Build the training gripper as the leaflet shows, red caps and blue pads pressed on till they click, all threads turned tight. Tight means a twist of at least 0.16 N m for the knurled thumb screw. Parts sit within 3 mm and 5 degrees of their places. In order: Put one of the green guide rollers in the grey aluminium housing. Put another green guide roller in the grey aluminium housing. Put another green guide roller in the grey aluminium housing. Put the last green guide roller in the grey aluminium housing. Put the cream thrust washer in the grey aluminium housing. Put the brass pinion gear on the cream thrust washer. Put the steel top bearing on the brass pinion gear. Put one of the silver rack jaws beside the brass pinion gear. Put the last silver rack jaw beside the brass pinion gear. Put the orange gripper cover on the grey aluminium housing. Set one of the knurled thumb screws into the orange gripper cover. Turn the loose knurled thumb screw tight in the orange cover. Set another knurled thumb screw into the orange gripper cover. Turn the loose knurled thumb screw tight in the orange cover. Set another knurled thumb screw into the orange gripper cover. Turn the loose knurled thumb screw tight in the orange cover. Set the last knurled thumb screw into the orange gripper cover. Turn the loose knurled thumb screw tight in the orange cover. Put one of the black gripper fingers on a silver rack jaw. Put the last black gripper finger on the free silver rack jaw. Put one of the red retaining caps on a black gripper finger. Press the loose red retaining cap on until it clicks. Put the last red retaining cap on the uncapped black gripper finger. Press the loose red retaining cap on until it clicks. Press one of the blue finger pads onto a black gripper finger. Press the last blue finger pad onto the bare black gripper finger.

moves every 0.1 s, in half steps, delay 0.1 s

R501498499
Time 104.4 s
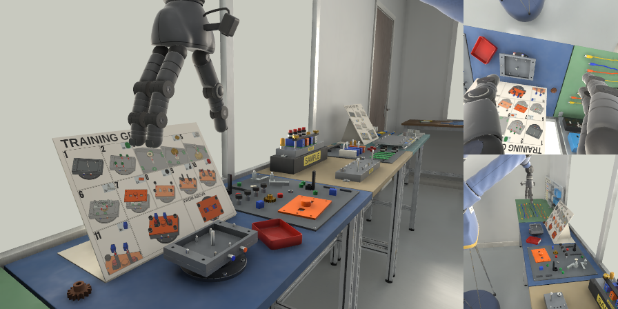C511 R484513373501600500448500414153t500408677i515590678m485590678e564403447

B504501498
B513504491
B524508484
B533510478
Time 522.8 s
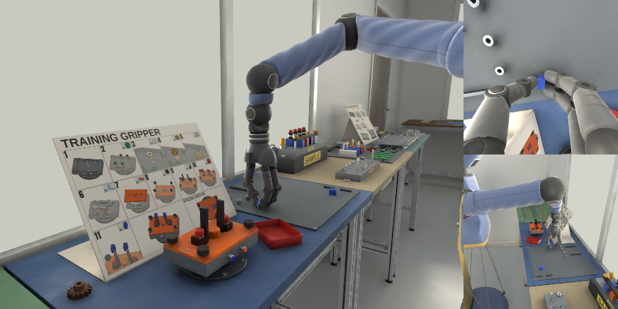C511 R522580480503600498565496424009t500484677i515516678m485516678e603448534

hold
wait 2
R500488497
R501478496
R501460496e513478500
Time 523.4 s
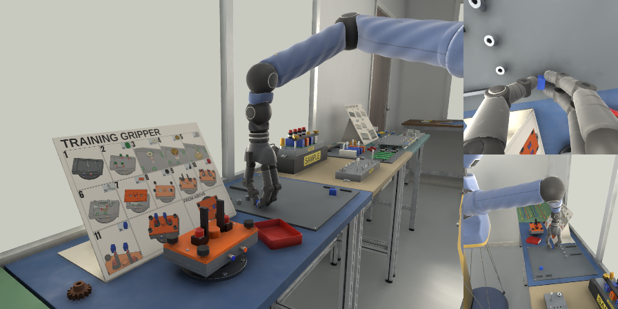C511 R522578480503600498565496424009t500484677i515516678m485516678e603446534

R501444496e515468497
R494430488500504500500e513460493
R490430474498510499500
R477440452498522499500
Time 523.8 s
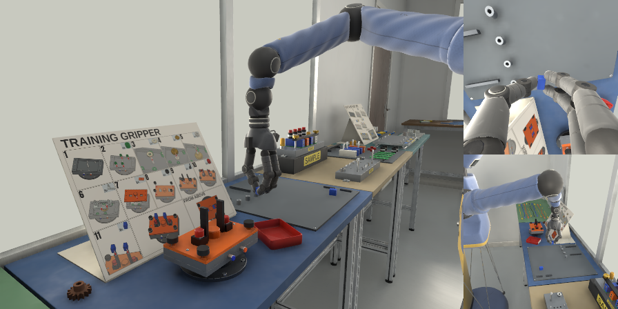C511 R521565478502600497562496422009t500484677i515516678m485516678e605438532

R467458429500532500500
R459470413501538498500e436490468
R455474407500542497500e431492465
R455474405498544499500e431496462
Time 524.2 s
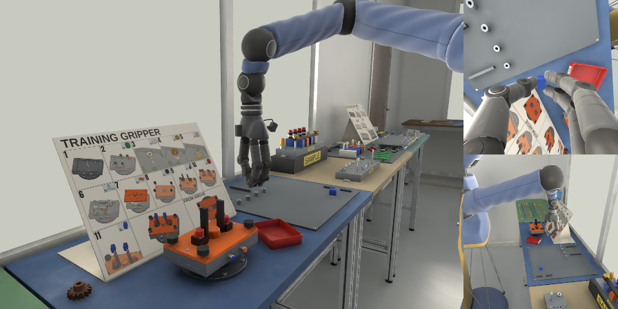C511 R513558461502600497539496408009t500484677i515516678m485516678e592435525

R458474404498544499500e435500463
R458474404499544502500e436500458
R457476406499544502500e436502455
R455474405497544500500e435502453
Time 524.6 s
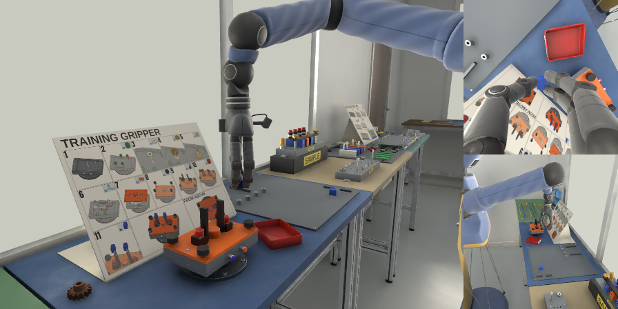C511 R503553441501600496506496400009t500484677i515516678m485516678e578434515

R455474405498544499500
R456474403500544500500e440482441
R458474404499544502500e445464430
R458474407499542502500e449474432
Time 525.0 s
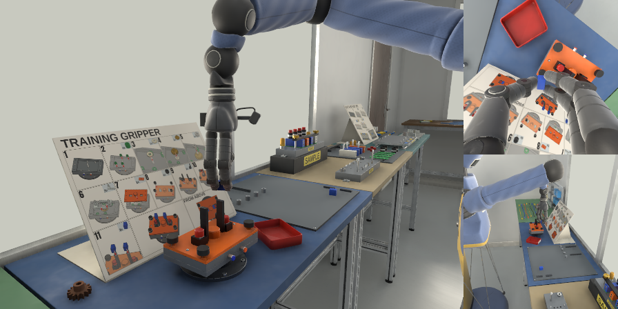C511 R493547420500600496473496404009t500484677i515516678m485516678e564429501

R459476410497542500500e448496440
R463480421497536500500
R469484436499530502500
R480498457499520502500
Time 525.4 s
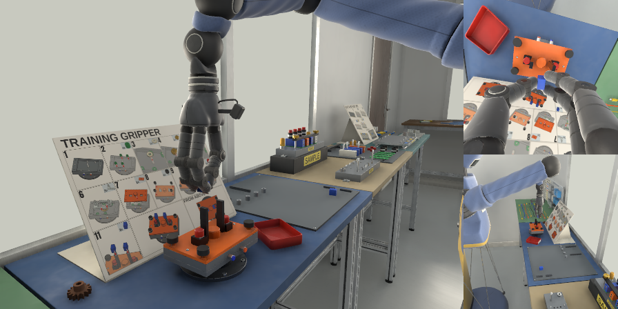C511 R485543404498600496448495415009t500484677i515516678m485516678e553428488

R489512471499512502500
R495518486
R499518494
R502512497
